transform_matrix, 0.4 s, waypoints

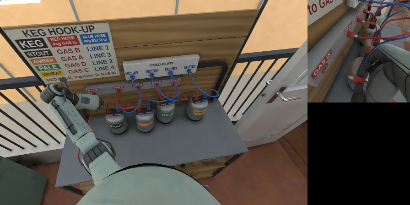R 666 298 263, 37 17 -92, 4 -99 -16, 5, tips 20 37 129, 24 70 129, 8 54 76, -13 52 68. Base. Camera 106 -6 946, 63 -5 -78, -9 -100 0
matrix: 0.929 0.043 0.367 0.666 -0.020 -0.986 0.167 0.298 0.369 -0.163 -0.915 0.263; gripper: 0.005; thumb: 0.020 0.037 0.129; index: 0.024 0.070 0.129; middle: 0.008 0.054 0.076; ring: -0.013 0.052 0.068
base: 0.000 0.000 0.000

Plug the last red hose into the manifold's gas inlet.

matrix: 0.931 0.036 0.364 0.685 -0.030 -0.984 0.175 0.299 0.364 -0.174 -0.915 0.264; gripper: 0.000; thumb: 0.024 0.051 0.123; index: 0.026 0.060 0.125; ring: -0.013 0.052 0.067
